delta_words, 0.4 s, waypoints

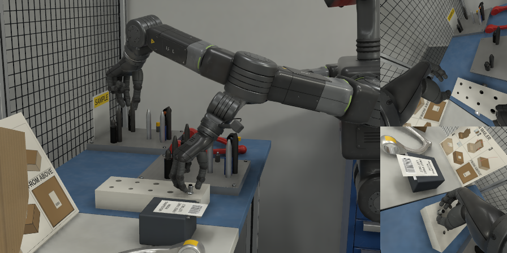R 3 487 1389, 0 100 0, -89 0 -45, 26, tips 15 26 124, 24 67 125, 6 67 125, -10 40 66, -21 39 59. L -158 280 1451, 0 100 0, 60 0 -80, 32, tips 15 -23 124, 24 -70 126, 6 -71 125, -10 -40 66, -21 -39 59. Base. Camera 562, 0 23 97, 100 0 0

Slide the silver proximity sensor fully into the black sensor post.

R down 3 away 2 close 1t500502500i500498500m500498500r500500500l500500500 L right 0 close 1t500500500i500500500m500500500r500500500l500500499 B500500500
